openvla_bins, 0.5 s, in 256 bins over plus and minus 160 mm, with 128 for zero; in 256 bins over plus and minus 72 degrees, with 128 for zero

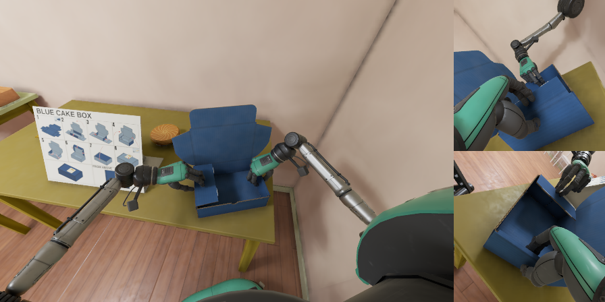R 127 125 661, 0 68 73, -98 14 -13, 8, tips 15 33 123, 23 54 123, 6 58 122, -10 43 54, -22 42 51. L -110 124 591, 54 49 68, -81 53 26, 31, tips 15 -24 124, 24 -70 126, 6 -69 125, -10 -40 66, -22 -39 60. Base. Head -18 42. Camera 592, 2 -71 -70

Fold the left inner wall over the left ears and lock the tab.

128 128 128 128 128 128 1 128 128 128 128 128 128 128 128 128 128 128 128 128 128 128 126 131 132 124 117 139 67 128 125 128 128 131 128 128 128 128 128 128 128 128 128 128 128 128 128 128 128
